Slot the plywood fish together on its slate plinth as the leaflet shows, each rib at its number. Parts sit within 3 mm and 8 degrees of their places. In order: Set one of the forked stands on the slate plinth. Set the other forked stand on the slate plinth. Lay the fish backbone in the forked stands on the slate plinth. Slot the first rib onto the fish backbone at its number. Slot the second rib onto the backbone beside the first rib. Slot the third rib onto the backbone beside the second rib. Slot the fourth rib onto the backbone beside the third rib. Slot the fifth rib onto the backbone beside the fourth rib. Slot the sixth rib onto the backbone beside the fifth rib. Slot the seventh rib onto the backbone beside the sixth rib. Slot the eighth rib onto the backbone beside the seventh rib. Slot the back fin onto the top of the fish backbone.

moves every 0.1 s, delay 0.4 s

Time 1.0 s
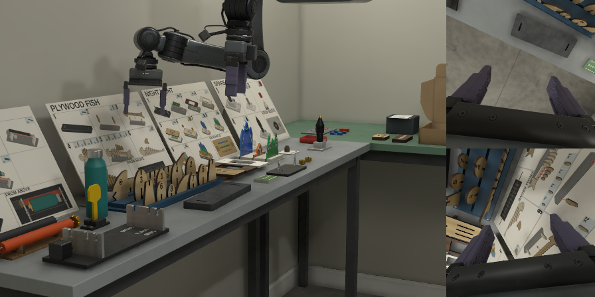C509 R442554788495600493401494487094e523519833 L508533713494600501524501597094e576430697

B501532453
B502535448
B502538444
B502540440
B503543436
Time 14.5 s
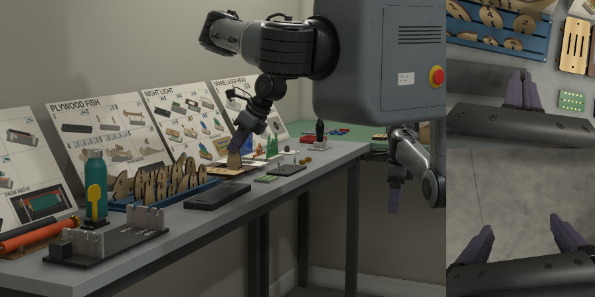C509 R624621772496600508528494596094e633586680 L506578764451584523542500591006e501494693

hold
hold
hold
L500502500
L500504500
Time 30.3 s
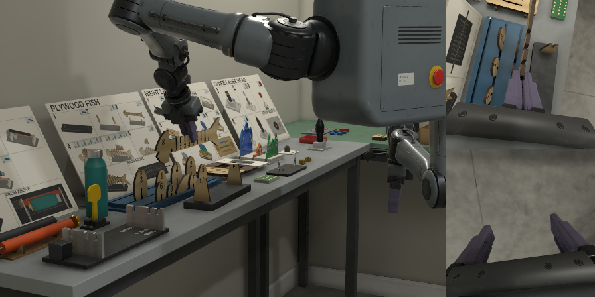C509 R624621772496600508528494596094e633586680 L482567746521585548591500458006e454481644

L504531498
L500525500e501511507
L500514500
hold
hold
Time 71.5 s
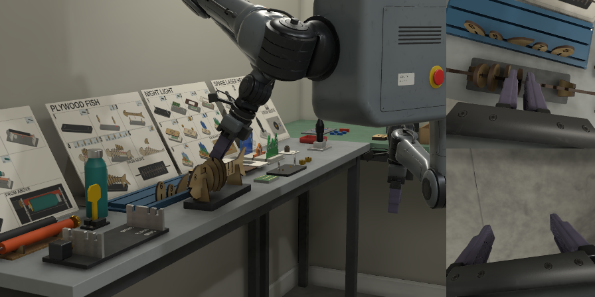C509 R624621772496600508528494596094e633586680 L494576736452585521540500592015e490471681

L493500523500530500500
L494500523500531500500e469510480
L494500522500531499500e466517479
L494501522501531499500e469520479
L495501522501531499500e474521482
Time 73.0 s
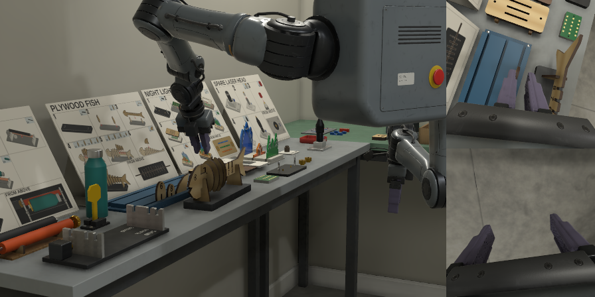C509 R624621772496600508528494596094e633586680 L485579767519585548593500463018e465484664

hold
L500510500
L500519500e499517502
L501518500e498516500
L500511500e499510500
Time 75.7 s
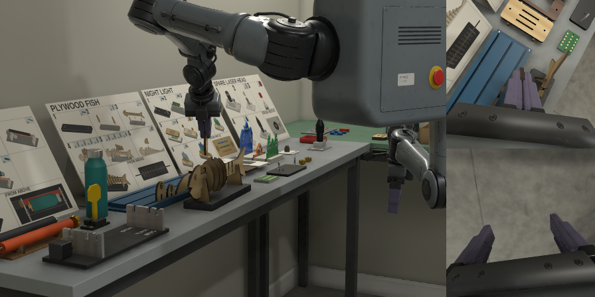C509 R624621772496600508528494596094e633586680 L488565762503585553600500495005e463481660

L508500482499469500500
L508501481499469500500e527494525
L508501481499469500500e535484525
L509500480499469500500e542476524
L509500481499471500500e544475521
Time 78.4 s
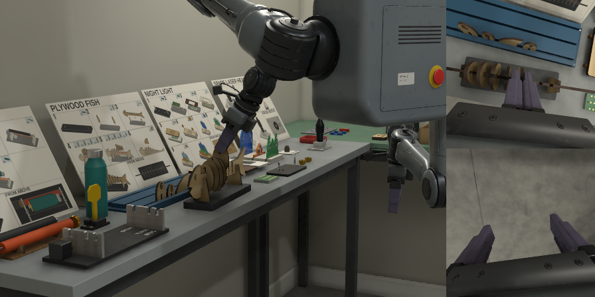C509 R624621772496600508528494596094e633586680 L497573741452585521540500592005e492470683

L500506500
L500505500
L500505500
L500506500
L500506500
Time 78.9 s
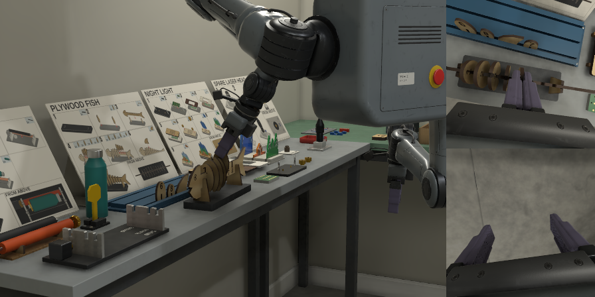C509 R624621772496600508528494596094e633586680 L497577741452585521540500592005e492473684

L500506500
L500505500
L500505500
L500505500
hold
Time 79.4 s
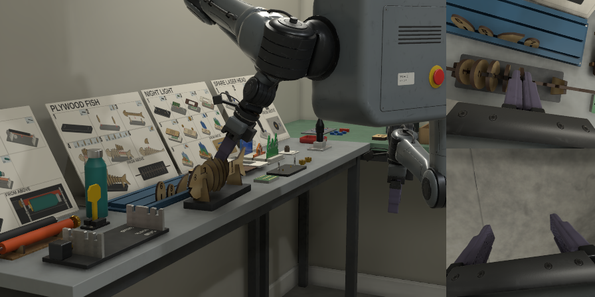C509 R624621772496600508528494596094e633586680 L497580741452585521540500592005e492475684

hold
L500500500500500500510
hold
hold
hold
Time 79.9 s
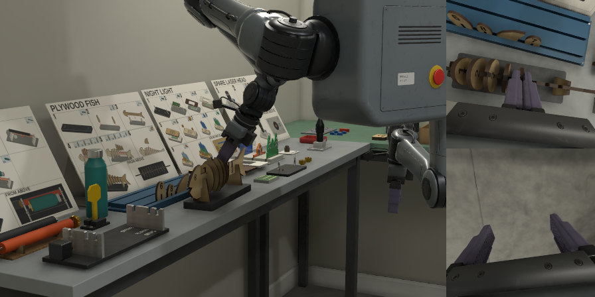C509 R624621772496600508528494596094e633586680 L497582741452585521540500592005e492476685

hold
L500489500
L499473500500501500500
L493467497500507500500
L485471493499516500503e476472472
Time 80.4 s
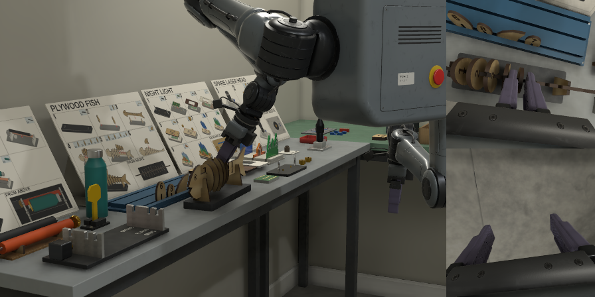C509 R624621772496600508528494596094e633586680 L497582741452585521540500592015e492476685

L479482490499523500500e468476465
L476493489499528499500
L475499488499530499500e449502452
L474500487499530499500e445514445
L474500486499531499500e448522440
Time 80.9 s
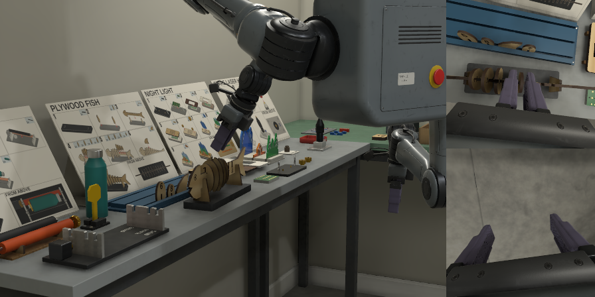C509 R624621772496600508528494596094e633586680 L494570739455585526551500586015e487467678

L475500486499531500500e454528438
L475501486499531500500e463530439
L475501486499531500500e473529444
L474504485499531500500
L475510484499531499500
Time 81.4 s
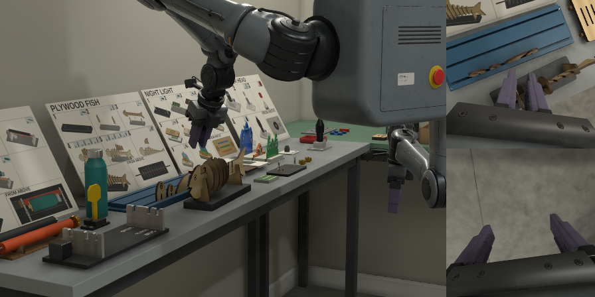C509 R624621772496600508528494596094e633586680 L481568732476587544589501546018e461469650

L475523485499531499500e491522475
L476536485499530500500e493526488
L481538487500524500500e496523497
L488530492500515500500e498520502
L494518496500507500500e498513500
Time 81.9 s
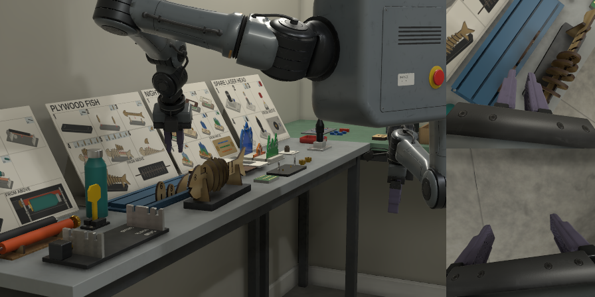C509 R624621772496600508528494596094e633586680 L467570724504588548599500490018e449482622

hold
L500501500
hold
hold
L500505500
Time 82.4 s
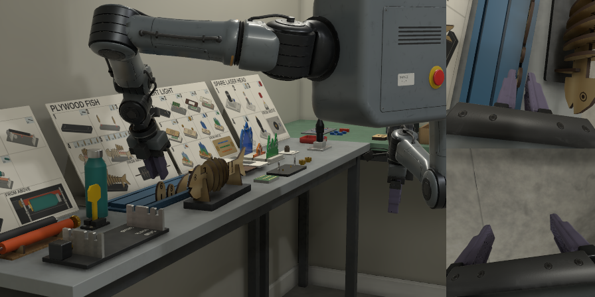C509 R624621772496600508528494596094e633586680 L459587718522588542589500455018e447493620

L501512500
L501514500
L500511500
L500506500
L500502500
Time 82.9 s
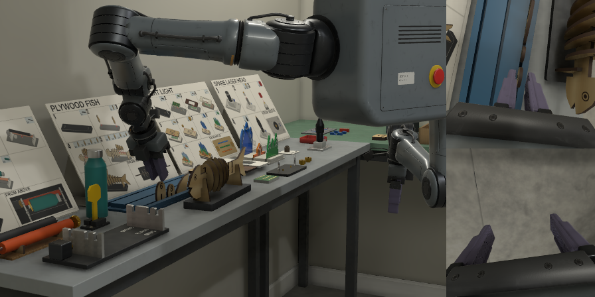C509 R624621772496600508528494596094e633586680 L459588718522588543589500455018e447494620

hold
L500500500500500500482
hold
hold
hold
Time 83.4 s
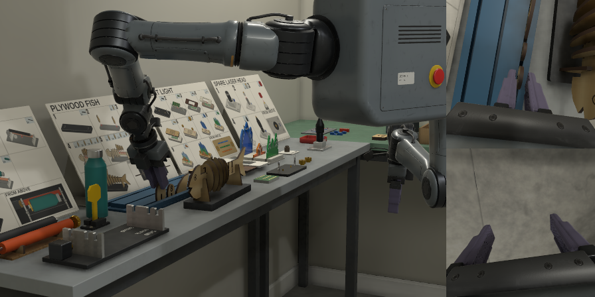C509 R624621772496600508528494596094e633586680 L459592718522588543589500455018e447496621

hold
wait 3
L500483500
L502466502500498500500
L509455507500490500500
L517451512499481500500
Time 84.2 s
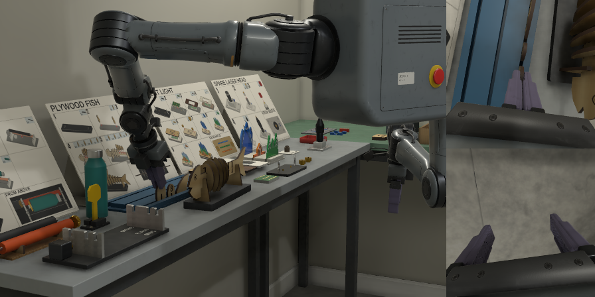C509 R624621772496600508528494596094e633586680 L459592718522588543589500455005e447496621

L523450516499475500500e504477507
L526454519500472500500e507475519
L527468520500470500500e508479528
L528484519500469500500e511483539
L528494519500469500500e516484548
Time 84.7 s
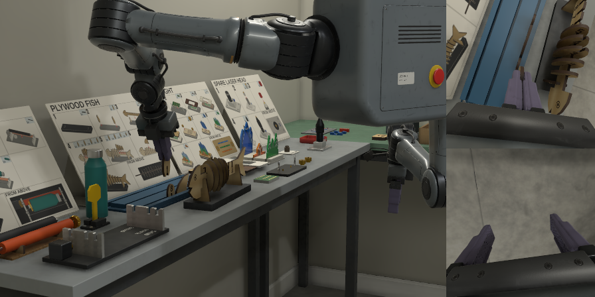C509 R624621772496600508528494596094e633586680 L464572722513588546596500474005e447489618

L527498518500469500500
L527500518500469500500
L528500517500469500500
L529500517500469500500e545480557
L528500516500469500500e558470554
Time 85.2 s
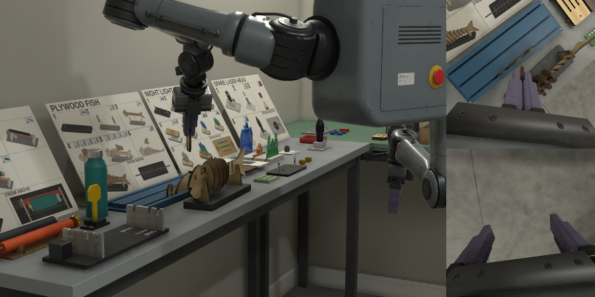C509 R624621772496600508528494596094e633586680 L479560732486588545595500530005e452478636

L527500515500470500500e564471547
L527502514500472500500e563480539
L520510510500479500500e550492529
L511519506500487500500e532502520
L504523503e514510513
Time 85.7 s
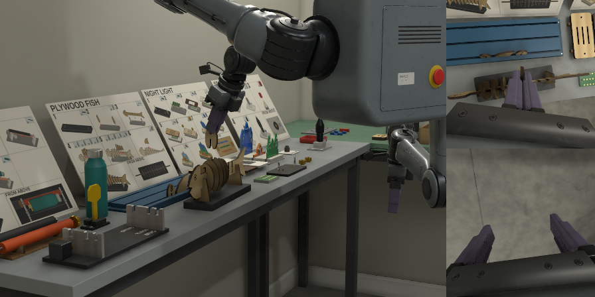C509 R624621772496600508528494596094e633586680 L493560742463588530564500577005e474469667

L501522500e504512508
L500514500
L500505500500500500500
L500500500
hold
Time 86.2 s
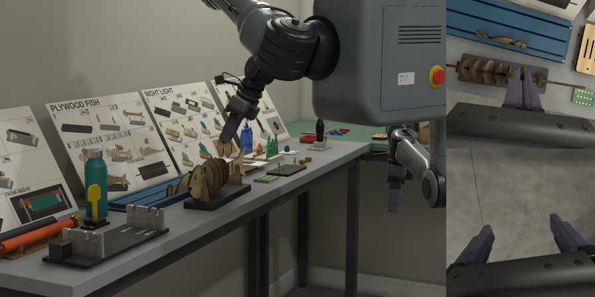C509 R624621772496600508528494596094e633586680 L501568746456588519540500592005e496466682

hold
L499502500
L499505500
L499506500
L500506500
L501506500
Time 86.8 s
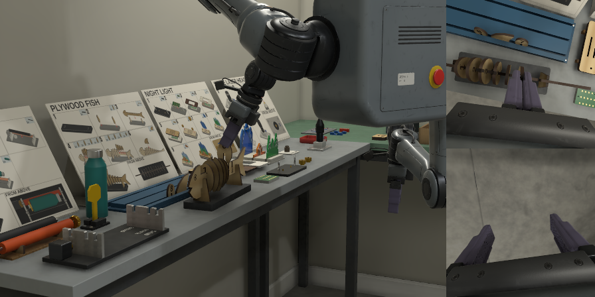C509 R624621772496600508528494596094e633586680 L501570746456588519540500592005e496468683

L501506500
L500505500
L500505500
L500506500
L500506500
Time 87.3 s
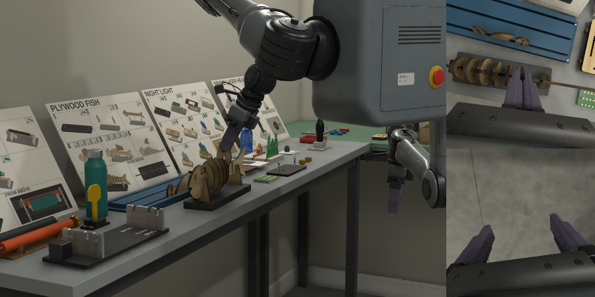C509 R624621772496600508528494596094e633586680 L501573746456588519540500592005e496470684

L500505500
L500505500
L500505500
L500504500
L500503500
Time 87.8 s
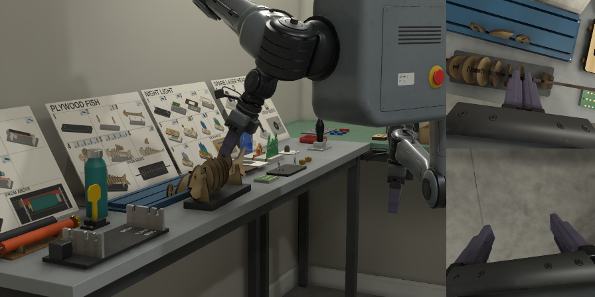C509 R624621772496600508528494596094e633586680 L501576746456588519540500592005e496472685

L500503500
L500503500
L500504500
L500505500
L500506500
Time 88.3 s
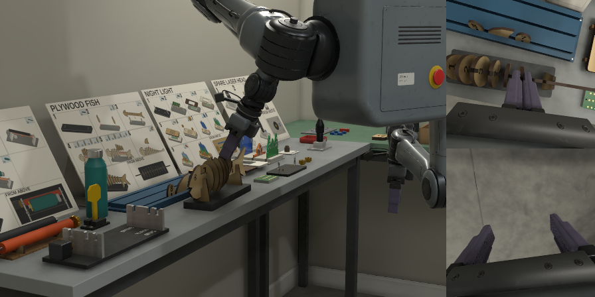C509 R624621772496600508528494596094e633586680 L501579746456588519540500592005e496474686

L500506500
L500505500
L500503500
L500502500
hold
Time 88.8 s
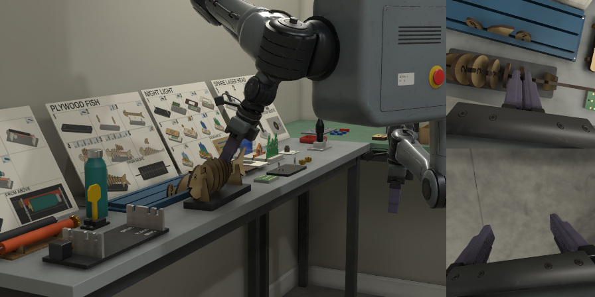C509 R624621772496600508528494596094e633586680 L501581746456588519540500592005e496475687

hold
L500500500500500500510
hold
hold
hold
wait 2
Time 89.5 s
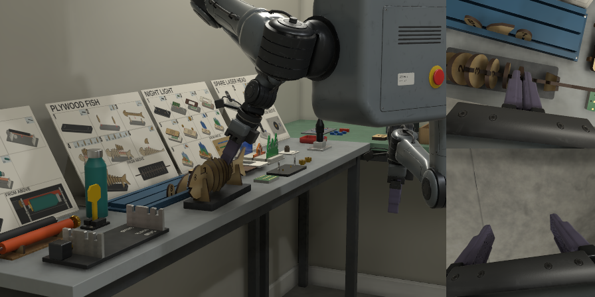C509 R624621772496600508528494596094e633586680 L501583746456588519540500592005e496476687

L500496500
L500482500
L499471501500502500500
L496474503500508500500e495479489
L493483506499515500503
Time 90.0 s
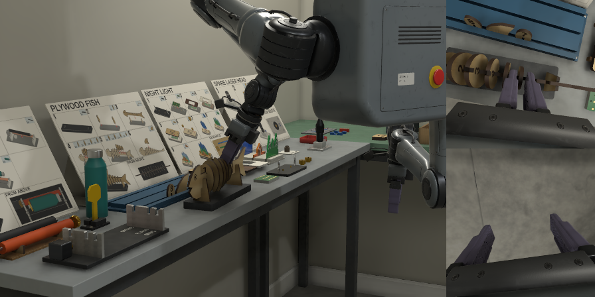C509 R624621772496600508528494596094e633586680 L501583746456588519540500592015e496476687

L490492508499522500500
L488498510499528499500e469499481
L486500511499531499500e464505479
L486500511499531500500e463510477
L487500511499531500500e466511477
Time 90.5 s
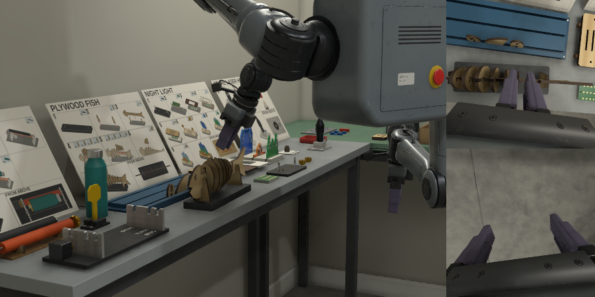C509 R624621772496600508528494596094e633586680 L499571748460588526554500584015e493468682

L488501510499531499500e471510478
L488500510500530499500e473512479
L488502509500530499500e478512482
L487506509499531500500
L488513509499531500500
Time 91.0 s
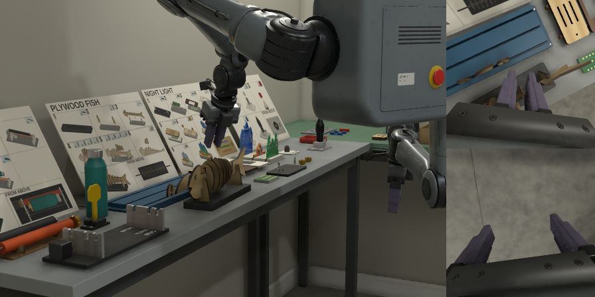C509 R624621772496600508528494596094e633586680 L491571754481589541591501540018e476470670

L488527508499531499500e490528500
L488537507499529499500e491539504
L490535505500523500500e496533506
L495524504500516500500e501521507
L498512502500508500500
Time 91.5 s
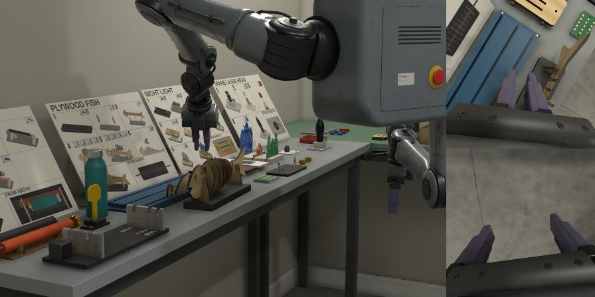C509 R624621772496600508528494596094e633586680 L485576759506590543599501484018e467476663

hold
hold
hold
L500510500
L500518500
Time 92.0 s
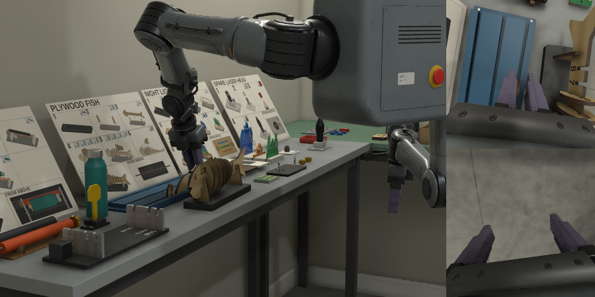C509 R624621772496600508528494596094e633586680 L481589761520590538589500454018e465491666

L501518500e499515501
L500511500e499515500
L499505500
hold
hold
L501501499500500500482
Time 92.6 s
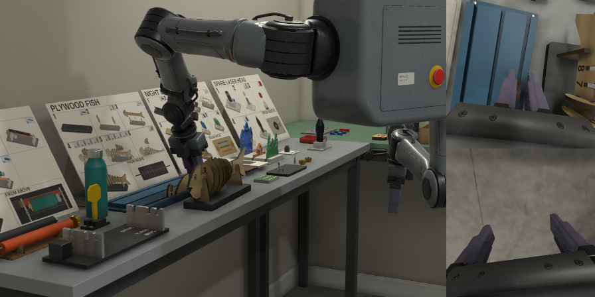C509 R624621772496600508528494596094e633586680 L481595761520590538589500454018e465495667

hold
L500500500
hold
hold
hold
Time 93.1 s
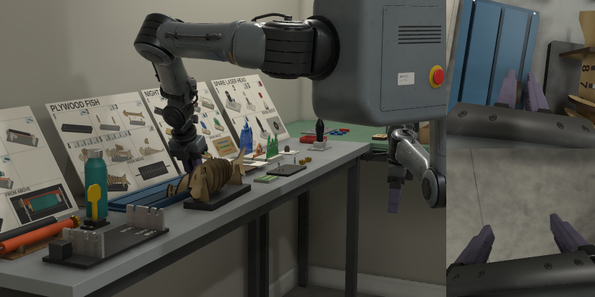C509 R624621772496600508528494596094e633586680 L481596761520590539589500454018e465497667

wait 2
L500484500
L500466500
L500454500500498500500
L502451499499495500500
L505453499499487500500
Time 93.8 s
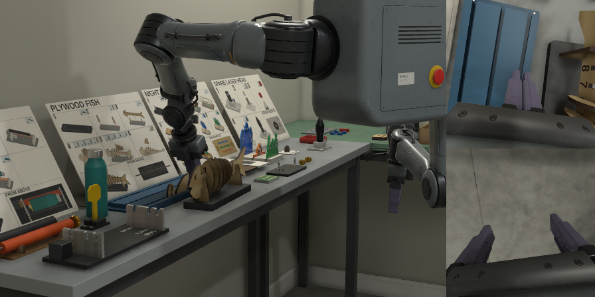C509 R624621772496600508528494596094e633586680 L481596761520590539589500454005e465497667

L508459499500479500500
L509474498500474500500
L510489497500471500500
L511498497500470500500e508495508
L510500497500471500500
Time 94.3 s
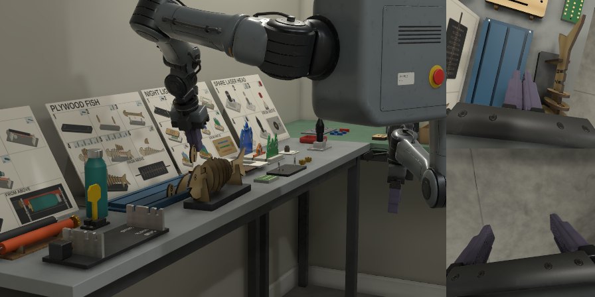C509 R624621772496600508528494596094e633586680 L482573760516590540593500464005e463484662

L510500497500471500500
L510500496500470500500
L510500496500470500500
L510500495499470500500
L510501495499470500500
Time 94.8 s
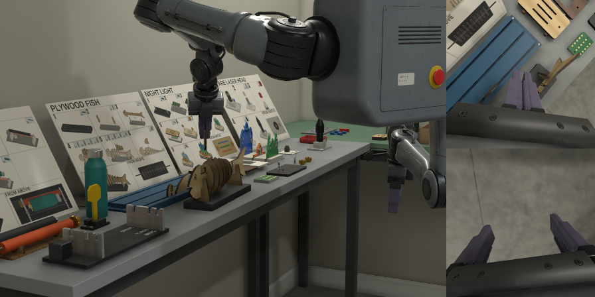C509 R624621772496600508528494596094e633586680 L487566759493590543599500516005e466479664

L511500495500471500500e530494523
L512501494500471500500e537484522
L511501494500472500500e539482520
L507506496500480500500e531489515
L504511498500488500500e521496510
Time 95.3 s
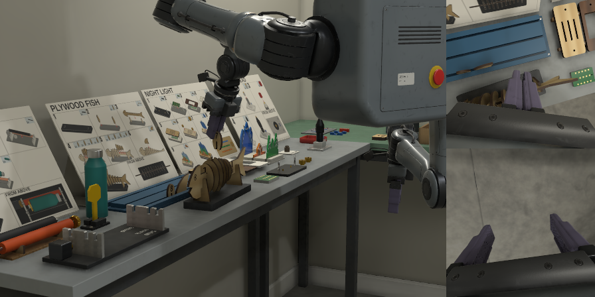C509 R624621772496600508528494596094e633586680 L493566757472590532575499567005e476480675

L501517498e513500507
L500519499
L500513500500500500500
L500504500
hold
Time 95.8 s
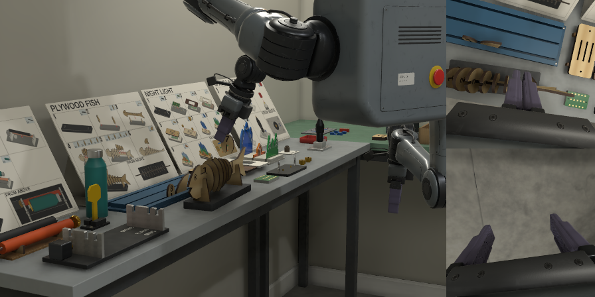C509 R624621772496600508528494596094e633586680 L498569754461590518541499591005e493474684

hold
hold
L500502500
L499505500
L499506500
L499506500
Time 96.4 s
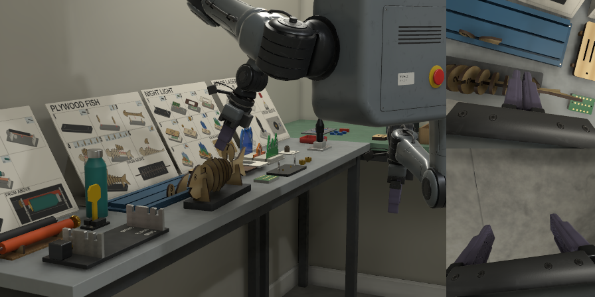C509 R624621772496600508528494596094e633586680 L498574754460590518540499592005e494476686

L500505500
L500505500
L500506500
L500506500
L500505500
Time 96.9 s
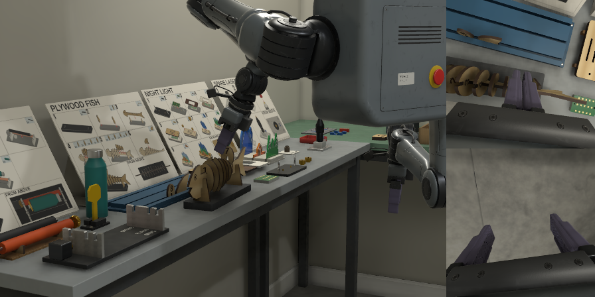C509 R624621772496600508528494596094e633586680 L497576754460590518540500592005e494477686

L500505500
L500506500
L500505500
L500503500
L500502500
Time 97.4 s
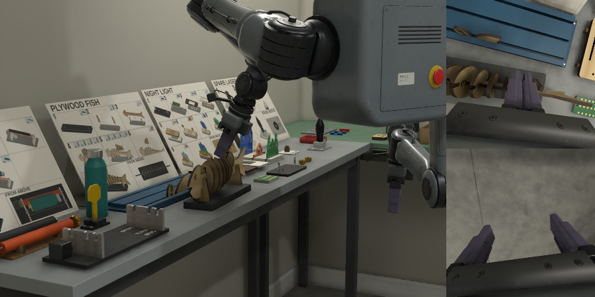C509 R624621772496600508528494596094e633586680 L497579754460590518540499592005e494479687

L500502500
L500504500
L500505500
L500506500
L500506500
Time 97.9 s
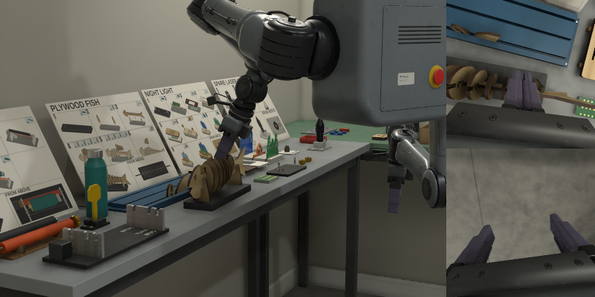C509 R624621772496600508528494596094e633586680 L497581754460590518540499592005e494481687

L501506500
L500505500
hold
L500500500
hold
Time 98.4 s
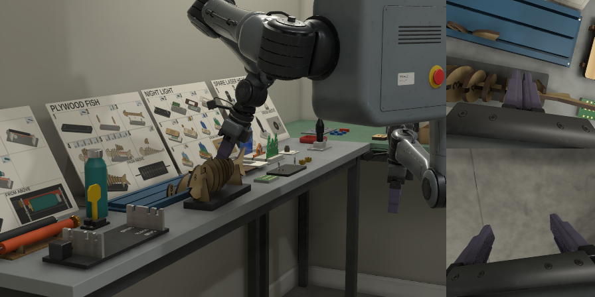C509 R624621772496600508528494596094e633586680 L497584754460590518540500592005e494482688

hold
L500500500500500500510
hold
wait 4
L500494500
L500480500
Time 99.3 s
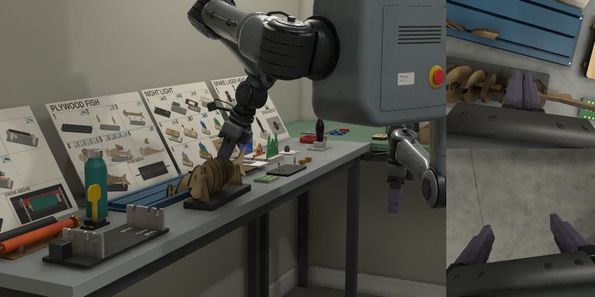C509 R624621772496600508528494596094e633586680 L497585754460590518540499592005e494483688

L498470499499502500500
L494473495498508499500e491476488
L488482491496516499503
L481492487494523498500
L478498484492528497500
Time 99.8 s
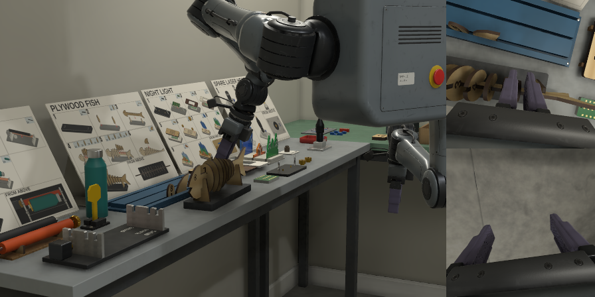C509 R624621772496600508528494596094e633586680 L497581754460590518540499592015e494481687

L477500482492530497500
L477501482492530497500
L477501482492530497500e471499472
L477501482492531497500e473502473
L477501482493531498500e474506474
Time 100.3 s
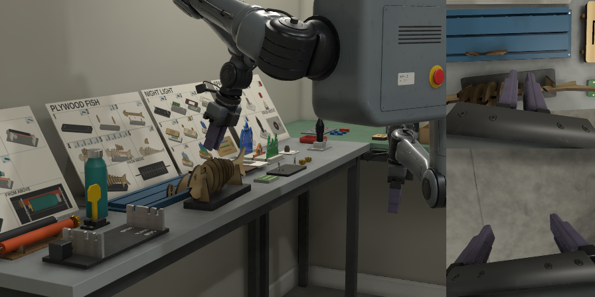C509 R624621772496600508528494596094e633586680 L490573748470593521568505573015e483471677

L477503481493530498500e478507477
L477509481492530497500e481513482
L477518481492530497500e481523486
L476531481492530498500e484530492
L478538482493528498500e489530498
